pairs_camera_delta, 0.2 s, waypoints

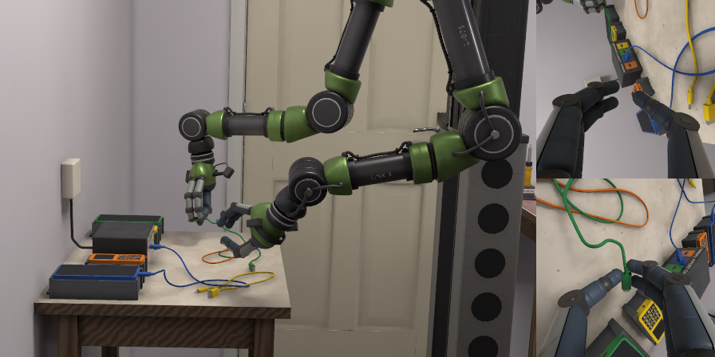R -171 95 2036, -7 88 -46, -34 -46 -82, 5, tips 0 -11 145, 12 10 146, -12 12 147. L -84 109 1693, -70 15 69, -1 97 -22, 16, tips 0 17 145, 12 -16 146, -12 -16 146. Base. Camera 1347, 3 -98 -17

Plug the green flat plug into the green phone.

R: position x=-10 y=-2 z=+35 rotation rx=+14.3 ry=-11.8 rz=+4.4 grip=-5 thumb thumb_x=+0 thumb_y=+16 thumb_z=-8 index index_x=+0 index_y=-11 index_z=-5 middle middle_x=+0 middle_y=-15 middle_z=-6 | L: position x=+0 y=+0 z=+0 rotation rx=+0.2 ry=-0.3 rz=-0.3 grip=-1 thumb thumb_x=+0 thumb_y=+0 thumb_z=+0 index index_x=+0 index_y=+0 index_z=+0 middle middle_x=+0 middle_y=+0 middle_z=+0 | base forward=+0 left=-1 turn_left=+0.0
